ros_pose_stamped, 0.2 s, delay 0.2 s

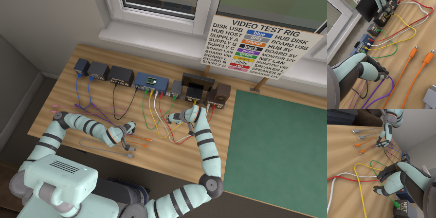R 598 -263 849, 6 0 -100, -1 100 0, 20, tips 13 23 104, 20 56 105, 6 56 106. L 505 -55 804, 0 0 -100, -96 27 0, 0, tips 13 -34 105, 20 -38 104, 6 -40 106. Base. Camera 289 -303 1792, 36 11 -93, 27 -96 -1
right_pose: {position: {x: 0.5985, y: -0.2633, z: 0.8491}, orientation: {x: -0.005, y: 0.999, z: 0.000, w: 0.032}}
right_gripper: {position: 0.0199}
right_thumb: {thumb_x: 0.0127, thumb_y: 0.0234, thumb_z: 0.1044}
right_index: {index_x: 0.0199, index_y: 0.0561, index_z: 0.1054}
right_middle: {middle_x: 0.0056, middle_y: 0.0557, middle_z: 0.1056}
left_pose: {position: {x: 0.5054, y: -0.0553, z: 0.8043}, orientation: {x: -0.604, y: 0.797, z: 0.001, w: 0.001}}
left_gripper: {position: 0.0000}
left_thumb: {thumb_x: 0.0128, thumb_y: -0.0335, thumb_z: 0.1054}
left_index: {index_x: 0.0195, index_y: -0.0382, index_z: 0.1042}
left_middle: {middle_x: 0.0065, middle_y: -0.0398, middle_z: 0.1058}
base: {forward: 0.0000, left: 0.0000, turn_left: 0.000}

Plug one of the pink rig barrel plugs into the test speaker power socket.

right_pose: {position: {x: 0.5985, y: -0.2634, z: 0.8490}, orientation: {x: -0.005, y: 0.999, z: 0.000, w: 0.032}}
right_gripper: {position: 0.0200}
right_thumb: {thumb_x: 0.0126, thumb_y: 0.0227, thumb_z: 0.1043}
right_index: {index_x: 0.0198, index_y: 0.0563, index_z: 0.1053}
right_middle: {middle_x: 0.0056, middle_y: 0.0564, middle_z: 0.1054}
left_pose: {position: {x: 0.5050, y: -0.0477, z: 0.8330}, orientation: {x: -0.604, y: 0.797, z: -0.018, w: 0.024}}
left_gripper: {position: 0.0002}
left_thumb: {thumb_x: 0.0139, thumb_y: -0.0465, thumb_z: 0.1011}
left_index: {index_x: 0.0186, index_y: -0.0362, index_z: 0.1036}
left_middle: {middle_x: 0.0049, middle_y: -0.0339, middle_z: 0.1029}
